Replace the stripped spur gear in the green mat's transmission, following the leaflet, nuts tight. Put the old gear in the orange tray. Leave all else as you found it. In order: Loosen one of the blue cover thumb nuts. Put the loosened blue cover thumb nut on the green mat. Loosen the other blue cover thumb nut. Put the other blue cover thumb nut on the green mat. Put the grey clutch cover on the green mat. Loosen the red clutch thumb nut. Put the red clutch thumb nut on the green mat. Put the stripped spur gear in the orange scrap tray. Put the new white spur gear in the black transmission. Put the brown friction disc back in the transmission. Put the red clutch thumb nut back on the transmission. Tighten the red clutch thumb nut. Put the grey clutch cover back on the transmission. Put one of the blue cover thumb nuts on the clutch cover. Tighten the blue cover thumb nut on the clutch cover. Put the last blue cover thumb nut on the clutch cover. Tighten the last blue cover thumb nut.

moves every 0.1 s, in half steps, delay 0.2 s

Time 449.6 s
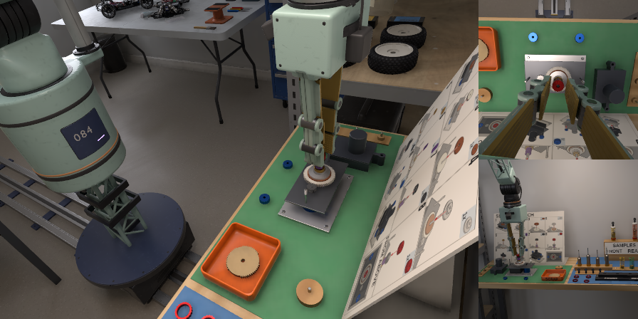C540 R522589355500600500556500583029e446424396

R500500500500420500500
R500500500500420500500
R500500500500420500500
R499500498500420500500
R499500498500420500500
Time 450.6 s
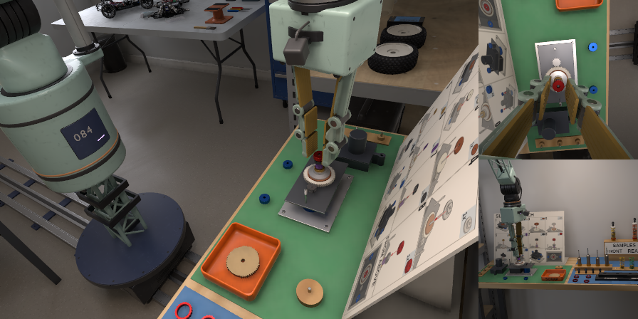C540 R522589355500600500424500565029e446424396

R500500500498420501500
R500498500500420500500
R500500500500420500500
R500500500500420500500
R500500500500420500500
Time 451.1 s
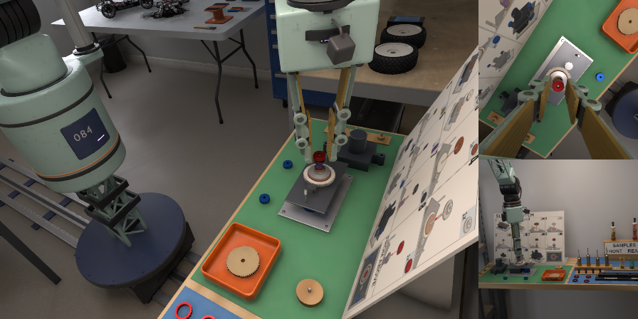C540 R522589355500600500400500497029e446423397

R500500500500426500500
R500500500500452500500
hold
R500500500
hold
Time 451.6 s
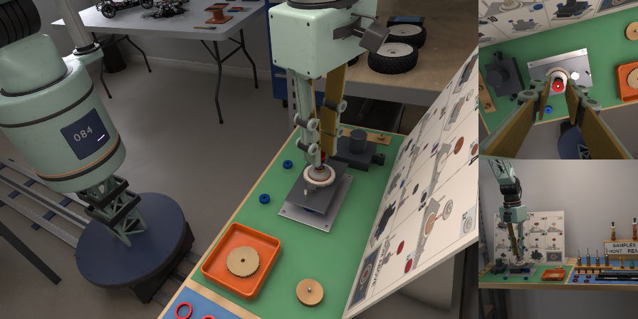C540 R522589355500600500422500438029e446423397

R500500500500502500484
R500500500
R500500500500510500500
R500500500500538500500
R500500500500568500500
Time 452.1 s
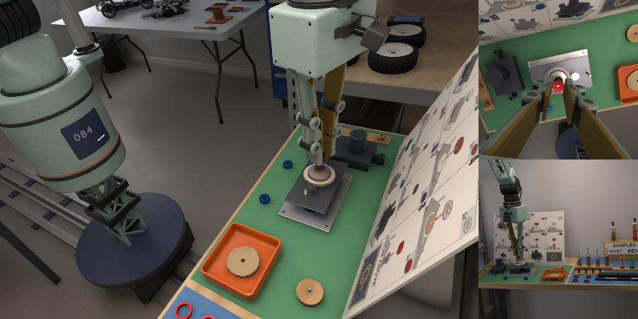C540 R522589355500600500422500438020e446423397

R500500500500582500492
R500500500500584500500
R500500500500584500500
R500500500500584500500
R500500500500584500500
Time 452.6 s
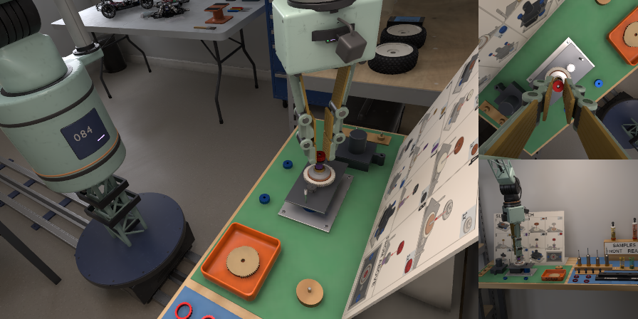C540 R522589355500600500400500496019e446424397

R500500500500584500500
R500500500500584500500
R500500500499584498500
R500500500499584498500
R500500500500584500500
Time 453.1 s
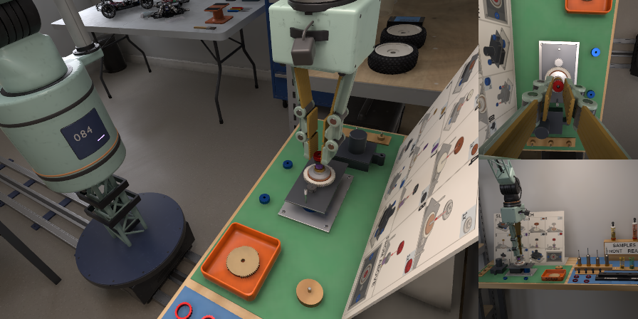C540 R521589355500600500425500566019e446424397

R502500499500584500500
R502500499500584500500
R502500499499584498500
R502500499499584498500
R502500499501584498500
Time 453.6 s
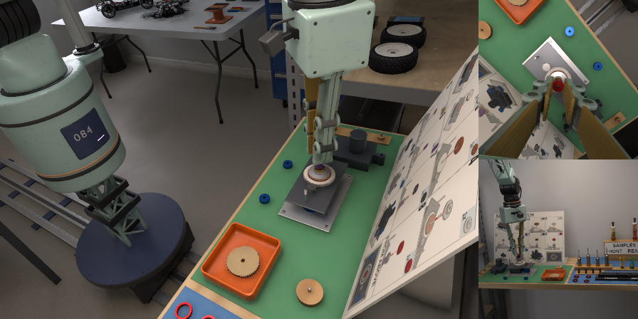C540 R521589355500600500492500600019e446424397

R502500499502584499500
R502500499500584500500
R502500499500584500500
R501500498499584498500
R501500498499584498500
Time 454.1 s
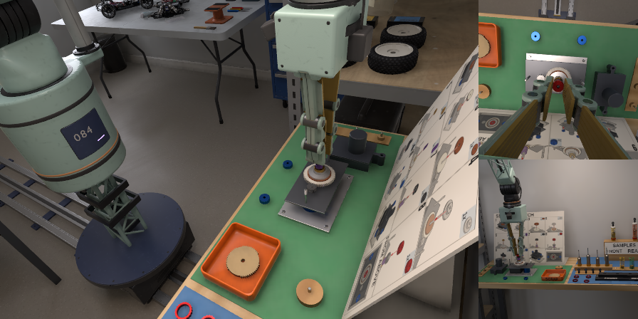C540 R521589355499600500563500578019e446424397

R501500498499584498500
R501500498500584500500
R501500498500584500500
R499500498499584498500
R499500498499584498500
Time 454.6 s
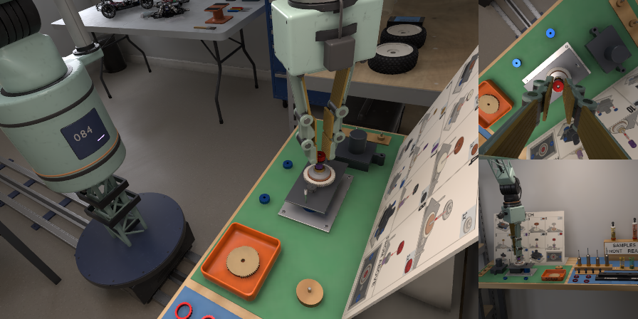C540 R522589356500600500599500513019e446424397

R499500498500584500500
R499500498500584500500
R499500498500584500500
R499500498500584500500
R499500498500584500500
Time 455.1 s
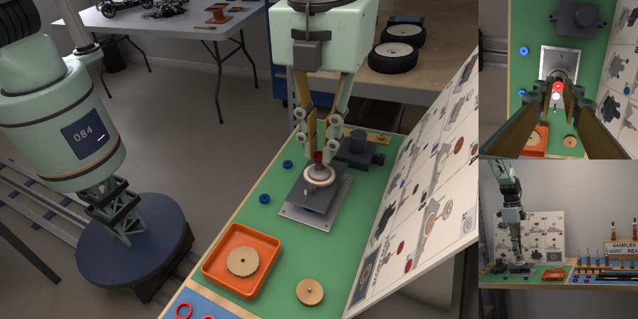C540 R522589356500600500580500440019e446424397

R499500498500584500500
R499500498500584500500
R499500498500584500500
R499500498500578500510
R499500498500552500509
